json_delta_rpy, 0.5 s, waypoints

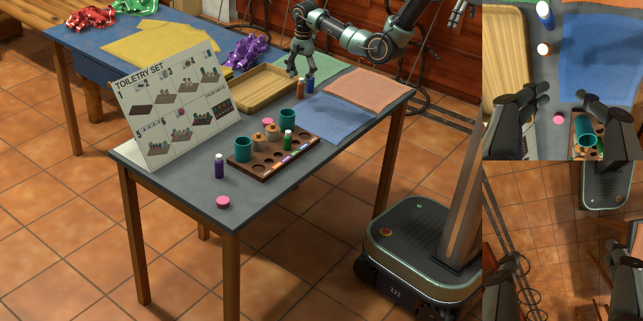R 294 -399 204, 0 0 -100, 0 100 0, 126, tips 0 -75 146, 12 74 147, -12 74 147. L 491 316 135, 0 0 -100, -100 -9 0, 40, tips 0 29 145, 12 -28 147, -12 -28 147. Base. Camera -703 1699 1117, 59 -54 -60, -67 -74 1

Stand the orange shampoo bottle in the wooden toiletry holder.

{"right": {"position": {"x": 0.1, "y": -0.1, "z": -0.1}}, "left": {"position": {"x": 38.7, "y": -53.6, "z": -5.4}, "rotation": {"roll": 0.0, "pitch": -0.1, "yaw": 0.0}, "thumb": {"thumb_x": 0.0, "thumb_y": 0.1, "thumb_z": 0.0}, "index": {"index_x": 0.0, "index_y": -0.1, "index_z": -0.1}, "middle": {"middle_x": 0.0, "middle_y": -0.1, "middle_z": -0.1}}}
